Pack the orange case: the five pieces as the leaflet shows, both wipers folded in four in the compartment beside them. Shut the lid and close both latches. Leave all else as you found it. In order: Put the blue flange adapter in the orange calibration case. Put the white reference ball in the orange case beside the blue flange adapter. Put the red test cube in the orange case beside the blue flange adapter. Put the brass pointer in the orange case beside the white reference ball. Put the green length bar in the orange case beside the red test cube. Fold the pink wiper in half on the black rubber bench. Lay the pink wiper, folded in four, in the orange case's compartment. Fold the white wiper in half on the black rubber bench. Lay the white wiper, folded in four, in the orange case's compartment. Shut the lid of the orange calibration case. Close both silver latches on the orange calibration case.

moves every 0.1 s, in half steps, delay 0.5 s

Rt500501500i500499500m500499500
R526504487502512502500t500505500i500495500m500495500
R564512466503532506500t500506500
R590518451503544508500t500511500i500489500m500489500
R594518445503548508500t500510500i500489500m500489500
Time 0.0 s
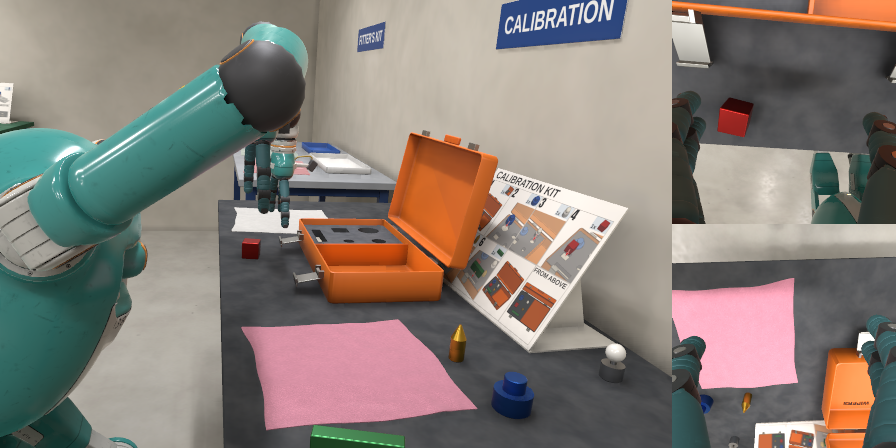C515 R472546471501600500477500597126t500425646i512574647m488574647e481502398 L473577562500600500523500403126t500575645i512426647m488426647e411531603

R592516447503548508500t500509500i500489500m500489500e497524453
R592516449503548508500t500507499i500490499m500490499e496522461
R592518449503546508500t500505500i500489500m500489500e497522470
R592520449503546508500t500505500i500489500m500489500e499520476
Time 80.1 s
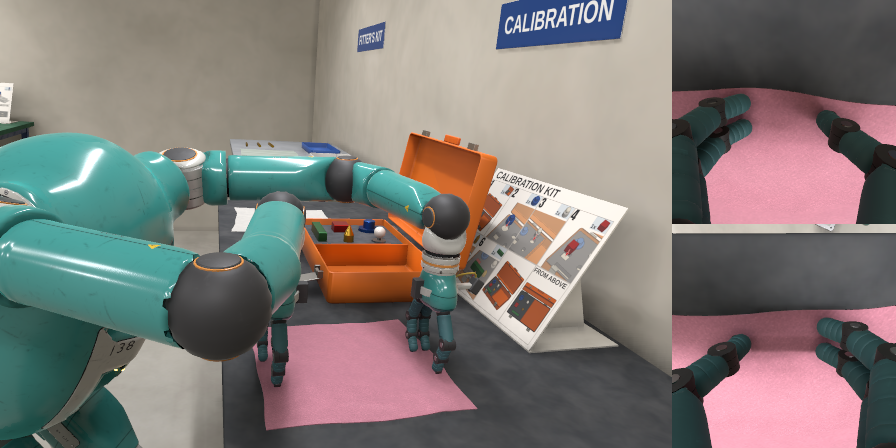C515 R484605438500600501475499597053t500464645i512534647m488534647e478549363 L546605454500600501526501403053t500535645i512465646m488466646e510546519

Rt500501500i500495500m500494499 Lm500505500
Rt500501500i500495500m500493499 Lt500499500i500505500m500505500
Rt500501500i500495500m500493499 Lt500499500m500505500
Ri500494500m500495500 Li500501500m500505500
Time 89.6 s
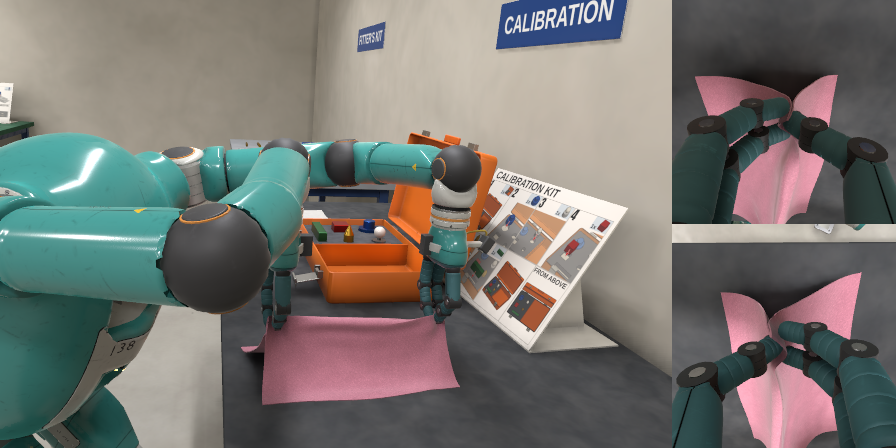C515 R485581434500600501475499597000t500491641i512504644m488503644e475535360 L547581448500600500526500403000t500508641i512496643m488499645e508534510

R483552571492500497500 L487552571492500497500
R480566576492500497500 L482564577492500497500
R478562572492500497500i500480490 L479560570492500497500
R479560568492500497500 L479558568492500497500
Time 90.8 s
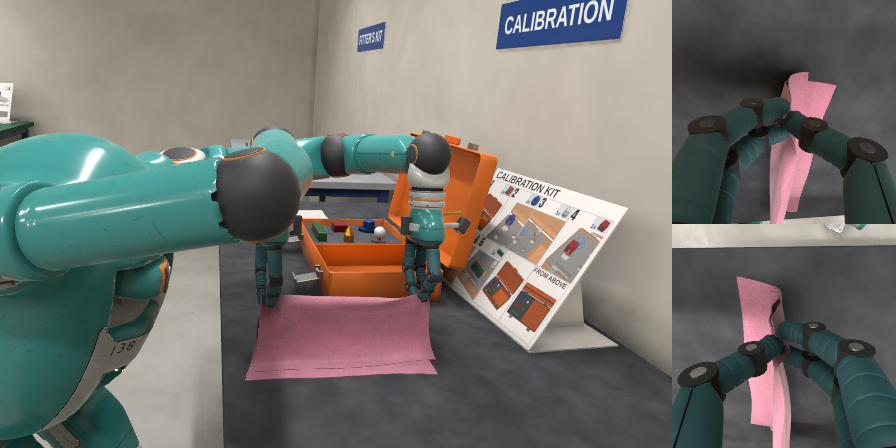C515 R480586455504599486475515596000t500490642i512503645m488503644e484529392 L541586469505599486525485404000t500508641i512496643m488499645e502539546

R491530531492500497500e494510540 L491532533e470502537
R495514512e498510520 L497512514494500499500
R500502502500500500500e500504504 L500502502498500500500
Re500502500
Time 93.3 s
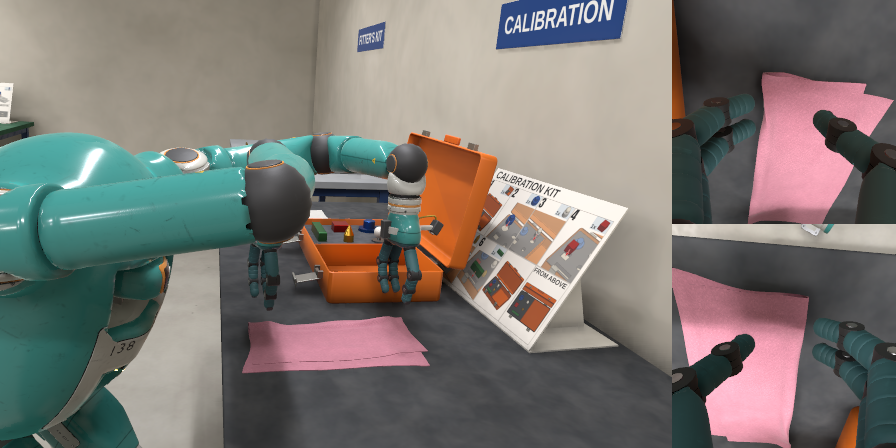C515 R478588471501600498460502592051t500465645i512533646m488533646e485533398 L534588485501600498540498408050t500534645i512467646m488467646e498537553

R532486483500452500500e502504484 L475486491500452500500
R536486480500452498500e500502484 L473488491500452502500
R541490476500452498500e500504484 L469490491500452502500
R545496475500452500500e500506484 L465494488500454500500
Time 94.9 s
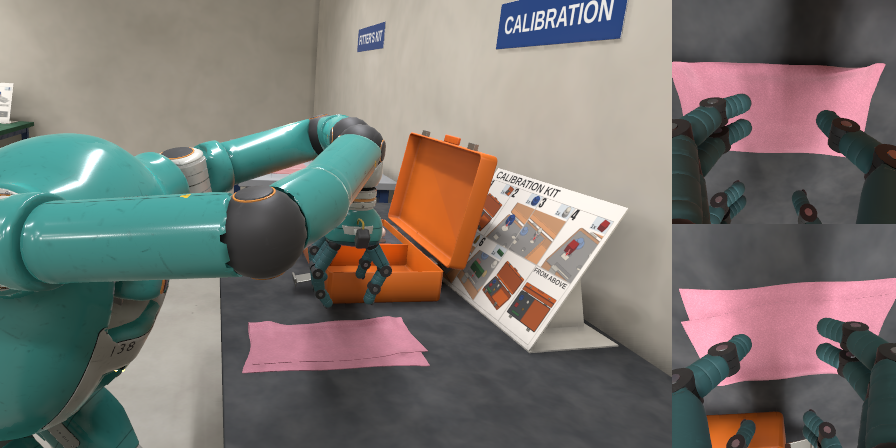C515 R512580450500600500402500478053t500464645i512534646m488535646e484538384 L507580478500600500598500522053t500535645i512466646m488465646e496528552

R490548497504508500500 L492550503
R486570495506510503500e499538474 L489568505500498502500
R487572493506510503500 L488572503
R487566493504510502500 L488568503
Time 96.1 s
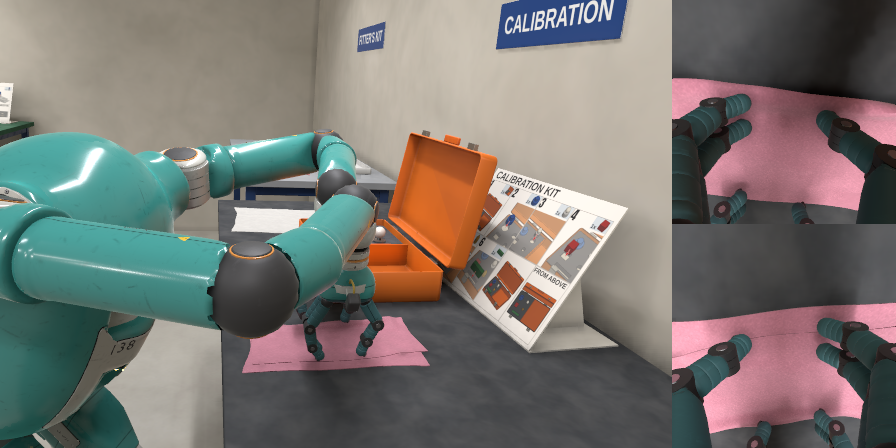C515 R509605448498600505401499484053t500465645i512535646m488535646e483553376 L502605479499600500596501527053t500535645i512466646m488465646e497538553

Rt500498500i500499501 L500506500i500499500
Rt500503500i500496501m500496500 L500510500t500496500i500504500m500504500
Rt500504500m500495500 Lt500495500i500505500m500505500
R502510500i500495500
Rt500505500m500495500 Lt500500501
Ri500500501m500495500 L502510500500500502500t500501500i500505500m500505500
Rt500501500m500495500
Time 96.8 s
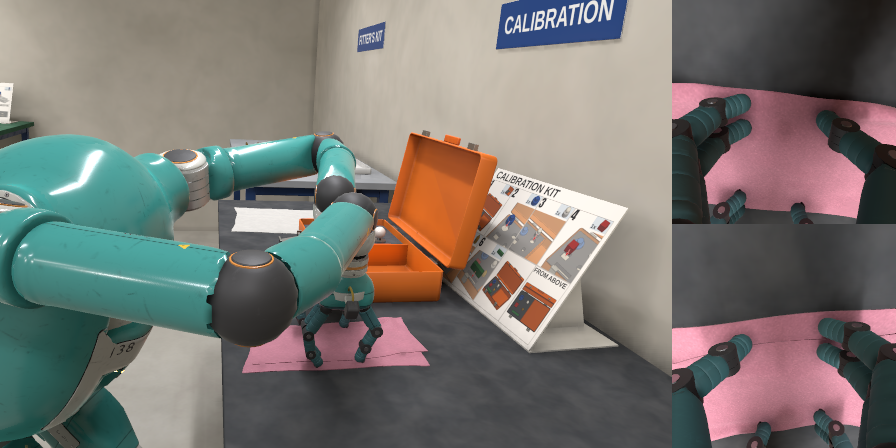C515 R509605448499600505401499484053t500465645i512535646m488535646e483553376 L502605479499600500596501527053t500535645i512466646m488465646e497538553

Rm500495500 Li500499500m500505500
Rm500495500
Rm500495500 Lm500505500
Rm500495500
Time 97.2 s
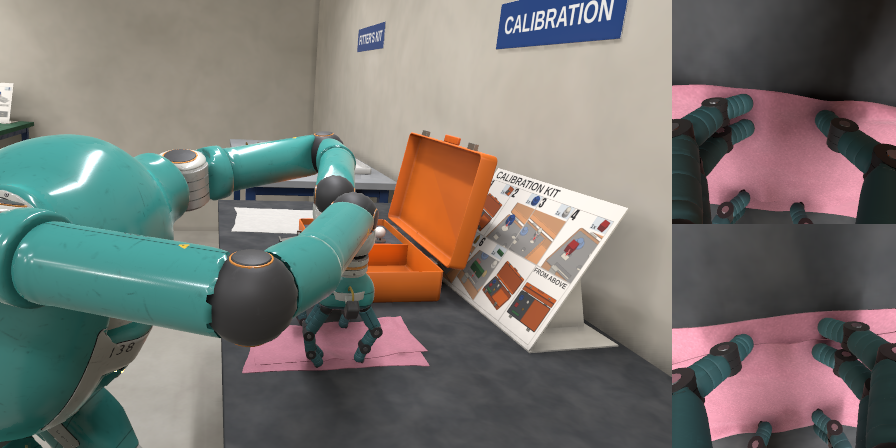C515 R510605448499600505401499484049t500466645i512535646m488529646e483553376 L502605479499600500596501527049t500535646i512468646m488469646e497538553

Rm500495500
Rm500495500 Lt500499500i500500501m500501500
Rm500495500 Lt500486498i500510499m500510498
Rm500495500 Lt500474492i500519495m500520494
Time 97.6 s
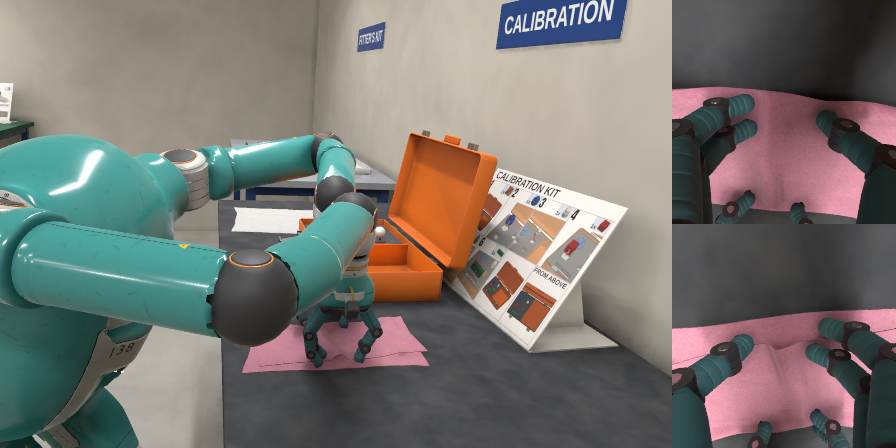C515 R510605448498600505401499484047t500466645i512535646m488524647e483553376 L502605479499600500596501527049t500535645i512468646m488470646e497538554

Rm500495500 Lt500465487i500527492m500527491
Rm500495500 Lt500471488i500527492m500523492
Rm500495500 Lt500482493i500520494m500517495
R500510500m500495500 Lt500489497i500515495m500514496
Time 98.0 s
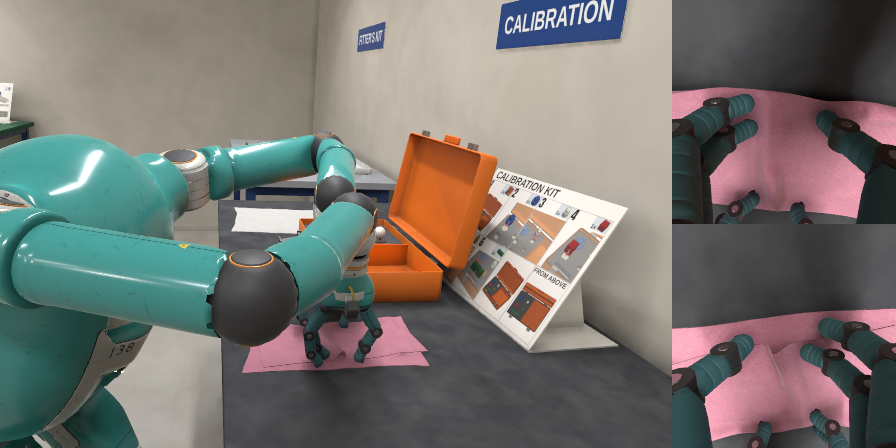C515 R510605448498600505401499484044t500466645i512535646m488520647e483553376 L502605479499600499596501527047t500534645i512469646m488471646e497538554

Rm500495500 Lt500489497i500514496m500515496
Rm500495500 Lt500488495i500515495m500516494
Rm500495500 Lt500487493i500515494m500517492
Rm500494500 Lt500485492i500516493m500518491
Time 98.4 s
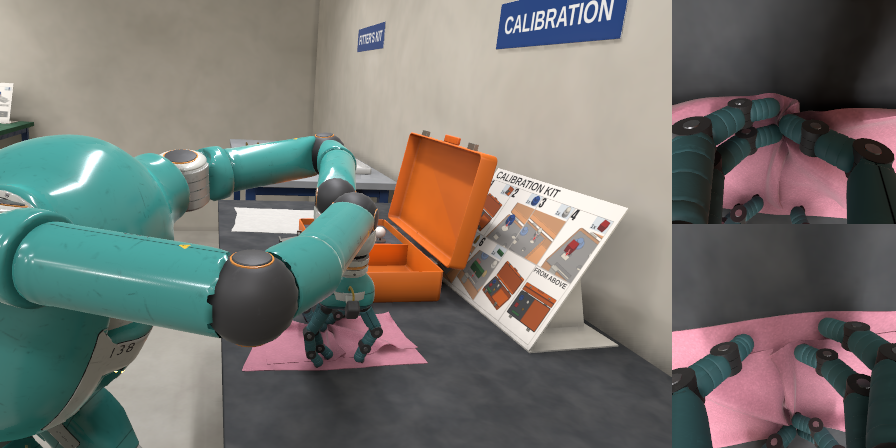C515 R510605448498600505401499484042t500466645i512535646m488515647e483553376 L502606479499600500596502527000t500504635i512490641m488492640e498538553

Rm500494500 Li500516493m500519491
Ri500501500m500494499
Ri500501500m500496499 Lt500484491i500516493
Rt500513497i500490498m500491495 Li500517492m500520490
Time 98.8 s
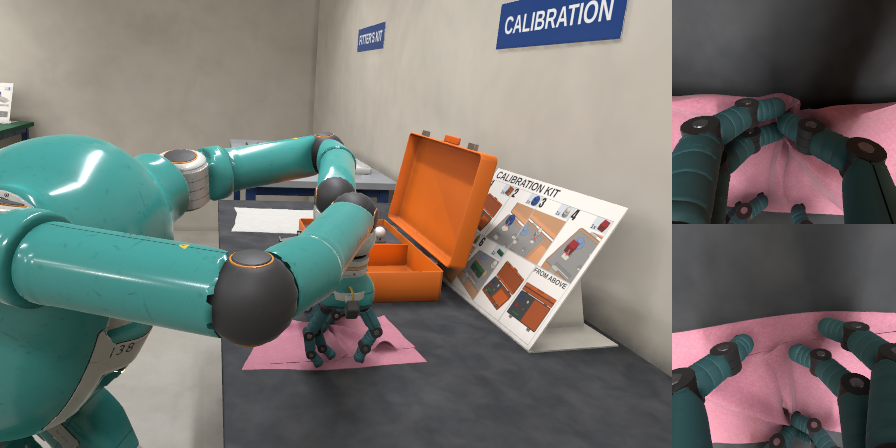C515 R509605448498600505401499484040t500466645i512535646m488510647e483553376 L502606478499600499596501527000t500503638i512493642m488493643e498538553

Rt500526492i500480496m500483491
Rt500535486i500471492m500478486 Lt500483490
Rt500527488i500471492m500481489 Li500517492m500521490
Rt500518492i500479494m500484492 Lm500521489
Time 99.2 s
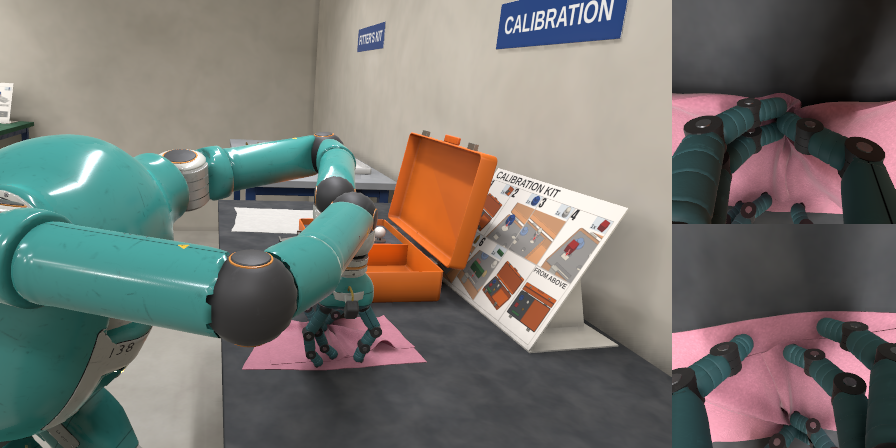C515 R509605448498600505401499484037t500466645i512534646m488506647e483553376 L502605478499600499596501527000t500503639i512494643m488494644e498538553

Rt500513495i500489498m500485494 Li500517492
Rt500514495m500485493 Lt500482489
Rt500515493i500494499
Rt500517491i500494498m500486490
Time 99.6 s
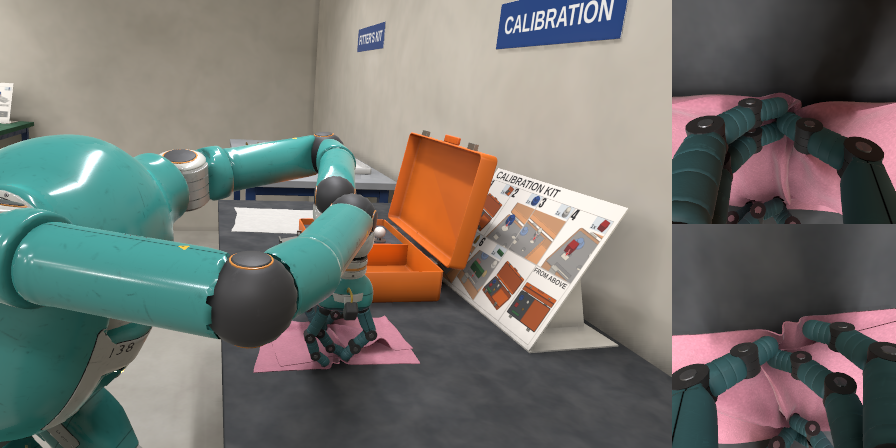C515 R509606448498600505401499484000t500492637i512512640m488492639e483553376 L502605479499600500596502528000t500503639i512495643m488494644e498538554

R502500500i500493498 L502506502
R502484500t500517491m500485490 L502490502
R502466500i500493497 L502470500500500498500m500522489
R500458500500500498500t500516491 L502458500t500482489i500514493m500521489
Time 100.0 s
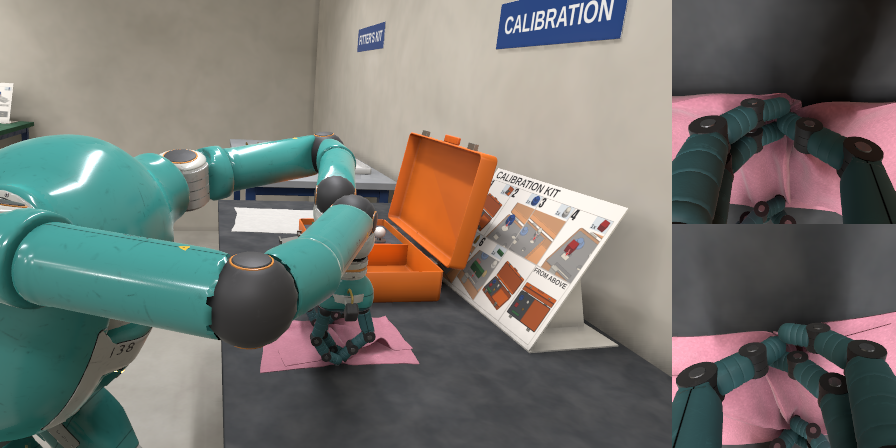C515 R509606448499600505401500484000t500493640i512504640m488491642e483553376 L502605479499600500596501527000t500503640i512496643m488494645e498538554

R498460500i500495497 L500458500t500482489i500515492m500520489
R500474500i500495498 L500474500m500519489
L500490500t500482489i500516491
Rt500515490i500494497 Lm500520489
Rt500491506i500509507m500509505 Lt500482488
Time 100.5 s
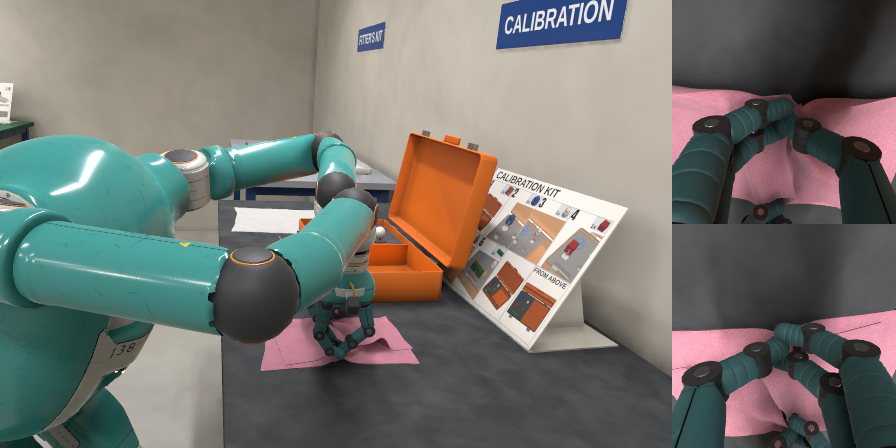C515 R510602448499600505401499484000t500496639i512501639m488491642e483551376 L502602479499600500596501527000t500502639i512499642m488497644e497537554

Rt500493506i500508507m500513505 Li500517490m500521488
Ri500506506m500512504 Lt500481488
R498500500t500491503i500508502m500519502
R490498501t500484503i500511500m500522502
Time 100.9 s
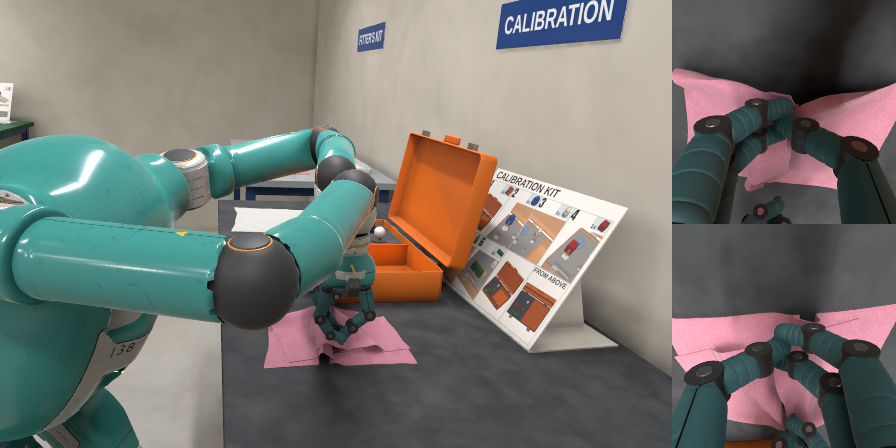C515 R510596448499600505401500484000t500497639i512501640m488491642e483548376 L502596479500600500596500527000t500501640i512499643m488498644e496534554

R482494502t500491503i500503500m500515503 Lt500481487
R477492504t500488502i500508500m500515502 Li500518490m500521487
R479492504t500486501i500514501m500516501e498490498
R488496503t500484500i500516500m500516500
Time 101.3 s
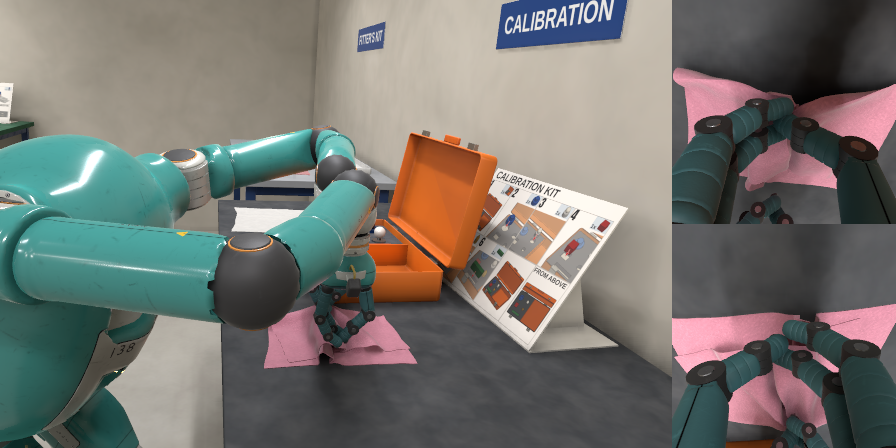C515 R510596448499600505401500484000t500496642i512508646m488497644e483548376 L502596479500600500596500527000t500500640i512499643m488498645e496534554

Rm500512500 Lm500522487
Li500518489
Lt500480487
hold
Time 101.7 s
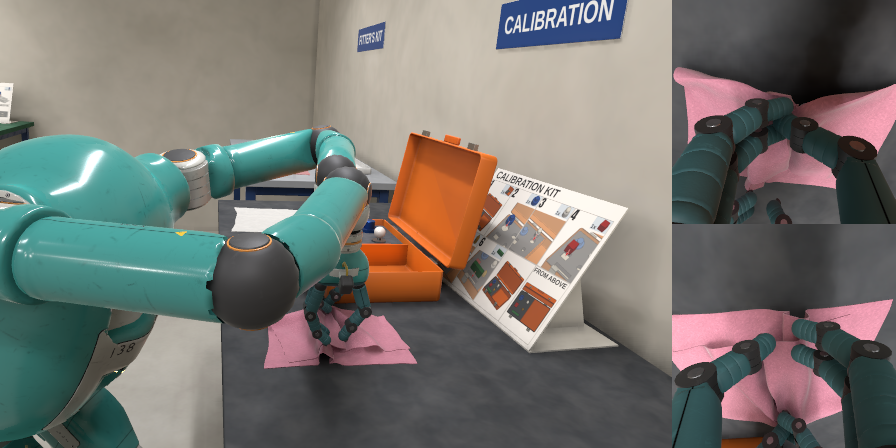C515 R506595449500600505401500484013t500484645i512514646m488514646e483548376 L502596479500600500596500527000t500500640i512499644m488498645e496534554

hold
R500516504
R499534506500500502500
R497538506
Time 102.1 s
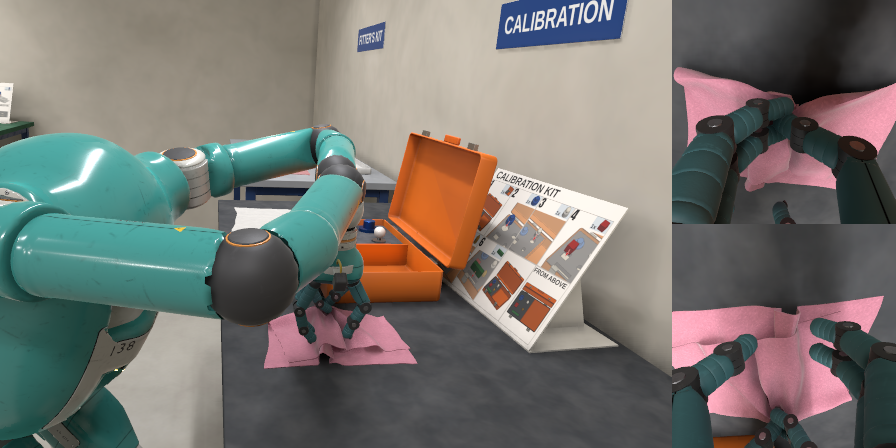C515 R505595449499600505401500484044t500469645i512529646m488529647e483547376 L502596479500600500596501527000t500500640i512499644m488499645e496534554

R500532504
R500530500
R500528500
R500516500
hold
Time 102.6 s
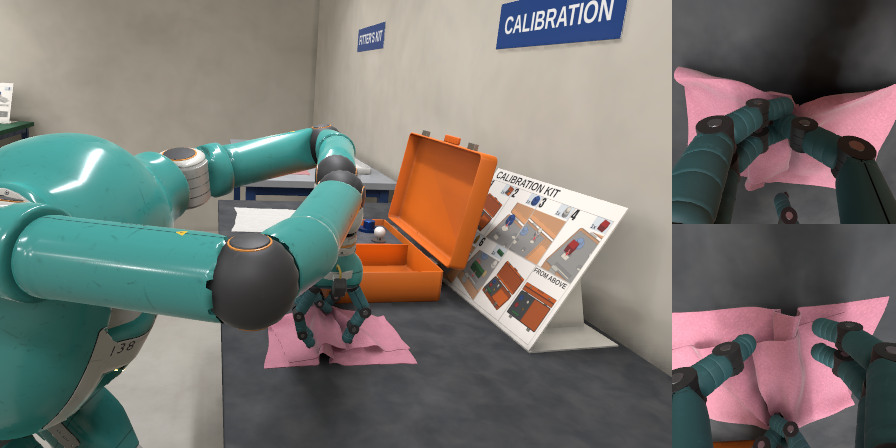C515 R505599450498600505401499484045t500468645i512530646m488530647e483550377 L502596479500600500596500527000t500500641i512499644m488498645e496534554

hold
Ri500500501
Rt500497501i500503501m500503500
R498506500t500496501i500504501m500504500
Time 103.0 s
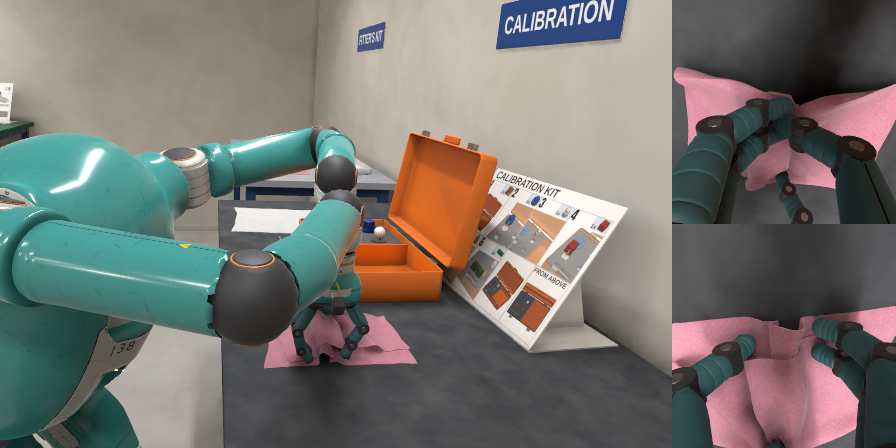C515 R505605450499600505401499484045t500468645i512531646m488530647e483553377 L502596479500600500596500527000t500500641i512499644m488498645e496534554

R496506500t500493501i500507501m500507500
Rt500492501i500509501m500507500
R496508500t500489500i500512501m500509500
R496508500t500489500i500514501m500508500
R496506500t500487500i500517501m500509500
R494506499t500490500i500519501m500508500
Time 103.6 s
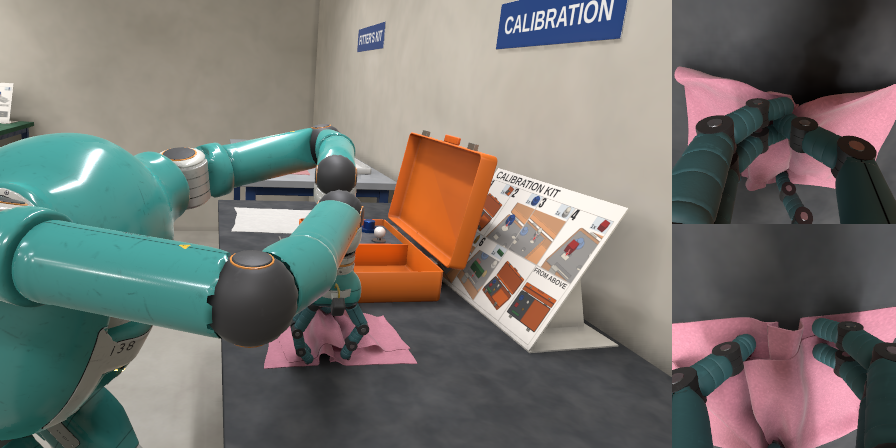C515 R504605450499600505401500484047t500467645i512530646m488533646e483553376 L502596479500600500596500527000t500500641i512499644m488498645e496534554

R492506499t500491499i500522500m500509500
R492506497t500494499i500521499
Rt500493499i500523498m500508499
R494506497t500501500i500520498
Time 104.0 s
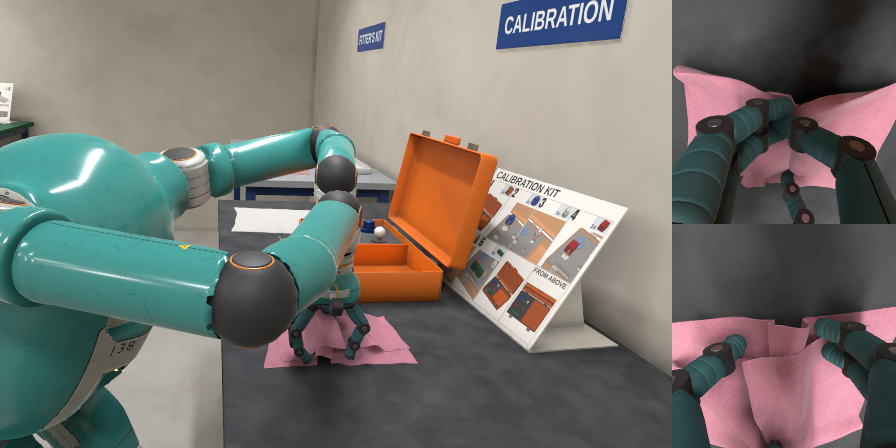C515 R504605450499600505401500484061t500458646i512532646m488540646e483553376 L502596479500600500596500527000t500500641i512499644m488498645e496534554

R492506499t500500501i500519499m500507500
Ri500512499m500505500
R494504497t500502501i500506500
Rt500508501i500495502m500496501
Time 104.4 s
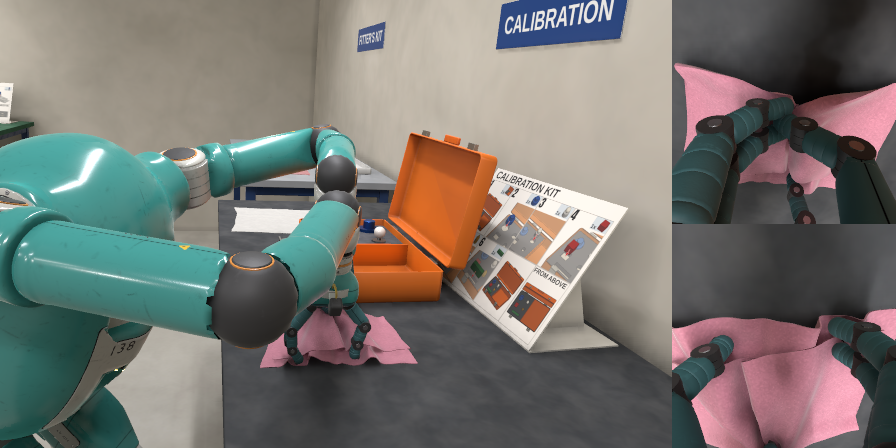C515 R504605450498600505401499484081t500449645i512545646m488549646e483553376 L502596479500600500596500527000t500500641i512499644m488498645e496534554

R496500500t500518500i500484503m500487501
R498494500t500530497i500473502m500477500
R498486500t500538492i500466499m500470497
R500478500t500527493i500475498m500477497
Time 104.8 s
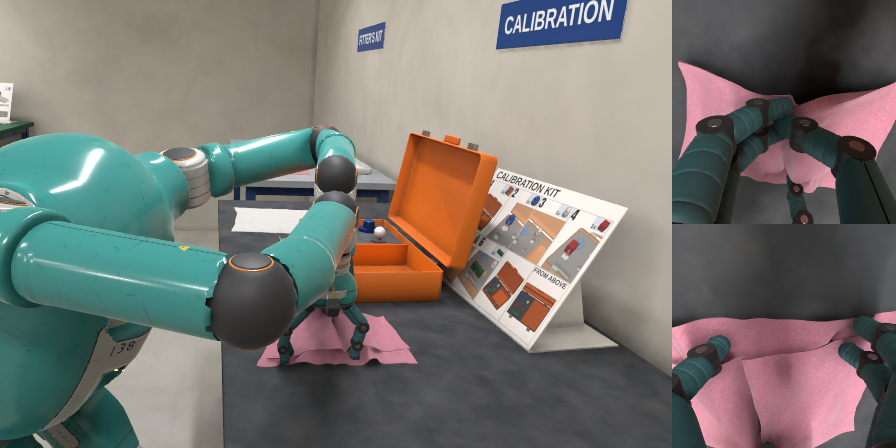C515 R503605450499600505401500484095t500446645i512563645m488554646e483553376 L502596479500600500596500527000t500500641i512499644m488498645e496534554

R500474500t500522493i500476495m500476495
R500474500t500476505i500508500m500513502
R500482500t500464507i500522502m500526503
R500492500t500462506i500526502m500530503
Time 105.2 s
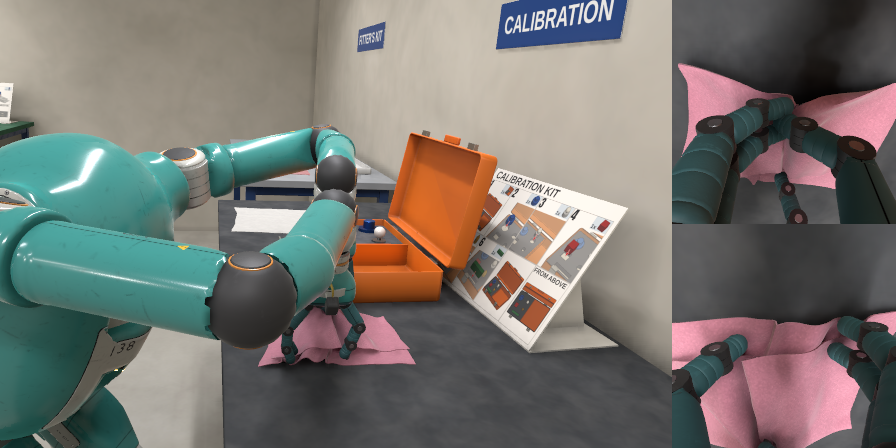C515 R502603450498600505401499484047t500473643i512540647m488535646e483552376 L502596479500600500596500527000t500500641i512499644m488498645e496534554

hold
hold
Ri500503500
L500506500
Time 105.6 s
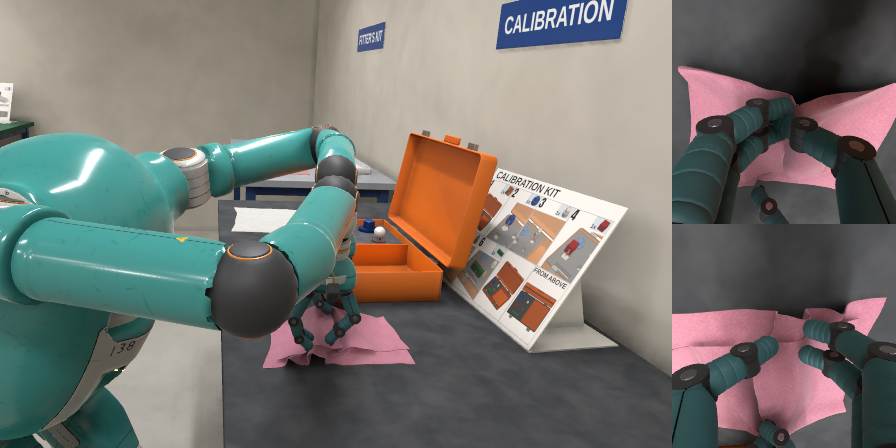C515 R502598450499600505401499484046t500470645i512533646m488531646e483550376 L502596479500600500596500527000t500500641i512499644m488498645e496534554

L500514500
L500520500
L500522500
L500518500t500483489i500515491m500518489
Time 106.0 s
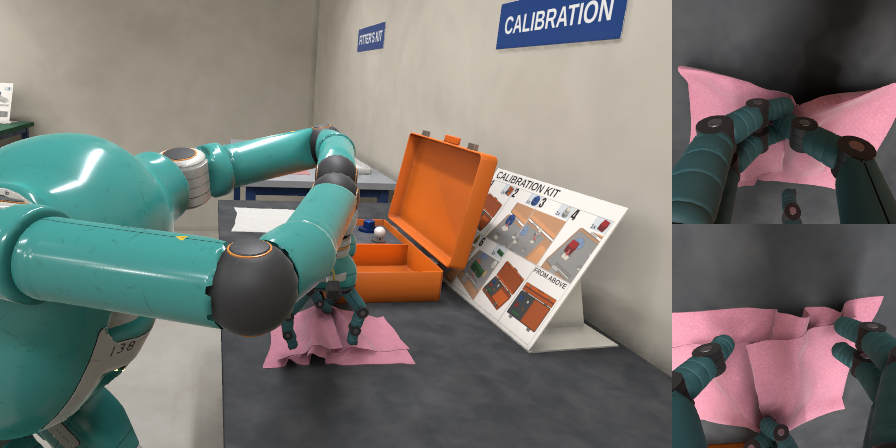C515 R502598450499600505401499484082t500449646i512549647m488549647e483550376 L502596479500600500596500527000t500500641i512499644m488498645e496534554

Lt500498497i500501497m500503496
Lt500517504i500484502m500486501
Lt500523505i500479503m500481502
Lt500527506i500479503m500477502
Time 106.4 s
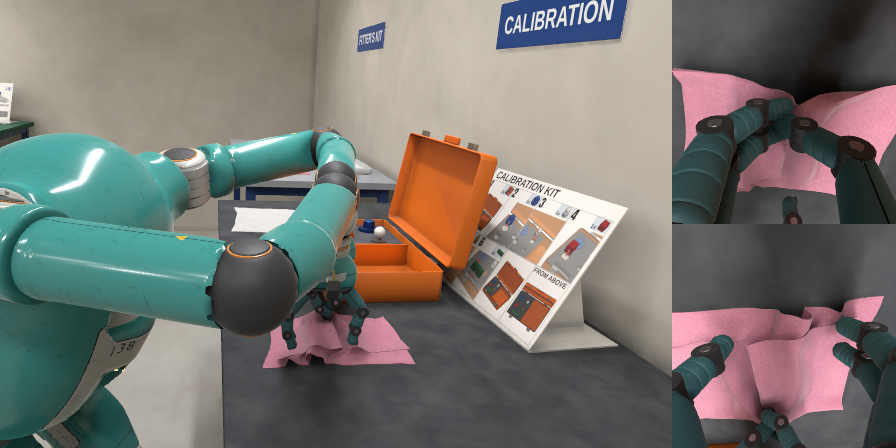C515 R502598450499600505401499484083t500449646i512549647m488549647e483550376 L502599479500600500596500527000t500500641i512499644m488498645e497535554

Lt500515503i500488502m500486501
Lt500505500m500494500
Lt500499500m500499500
R500490500 L500486500t500501500i500497500m500498500
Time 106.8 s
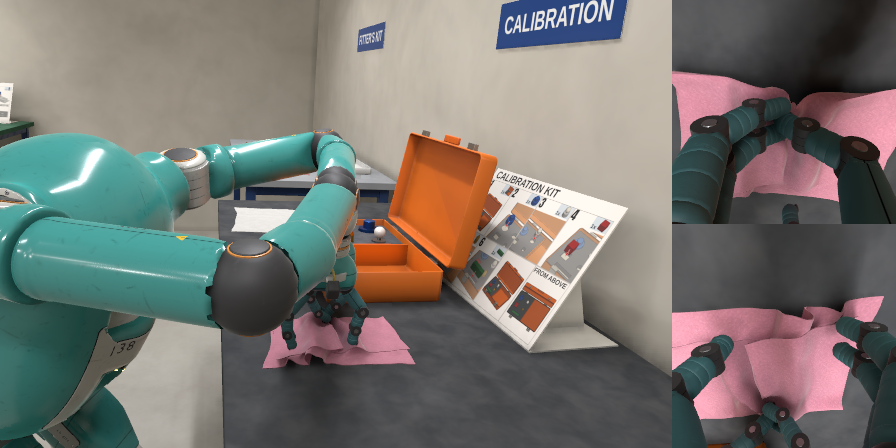C515 R502598450499600505401499484083t500449646i512549647m488549647e483550376 L502601479500600500596501527000t500505641i512494644m488494645e497536554

R500470500e500474502 L500462500t500502500
R496458498500508500500m500501500 L506446501500508500500t500507500i500493500m500494500
R490462497500522502500 L514446499500524500500
R484472494498536502500t500499500i500501500m500502500 L522462498500536500500t500507500i500493500m500493500
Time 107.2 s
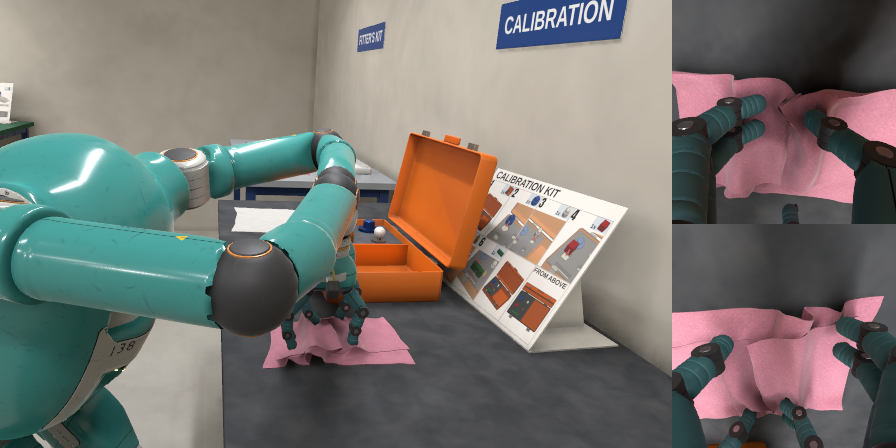C515 R502598450499600505401499484083t500449646i512549647m488549647e483550376 L502601479500600500596501527030t500525645i512478647m488477646e497536554

R481482494498544500500 L530480497500542500500t500505500i500495500m500494500
R478492496498546500500i500502500 L532492497500546500500t500506500i500493500m500493500
R478496496498546500500t500499500 L532496499500548498500
R478498496498548502500t500499500m500501500 L532498499500548498500t500506500i500493500m500494500
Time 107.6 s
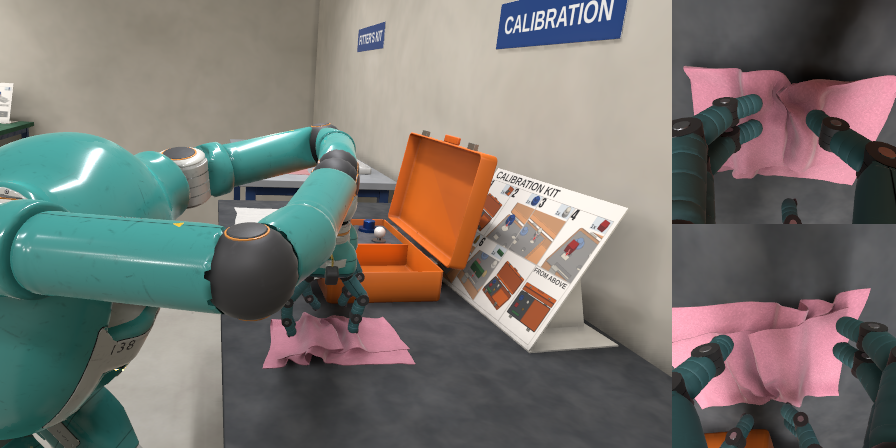C515 R502592450499600505401499489083t500449646i512549647m488549647e483545376 L503593479500600500597500523038t500528645i512473647m488473646e496533554

R478498496498548502500 L530498497500546500500
R478500500498546502500t500498500i500501500m500502500 L531500495500548500500t500506500i500494500m500493500
R479500504498546502500e500486502 L529502493500548500500m500495500e507502489
R481502510498548502500i500502500m500502500 L527502489500548500500t500507500i500494500m500493500
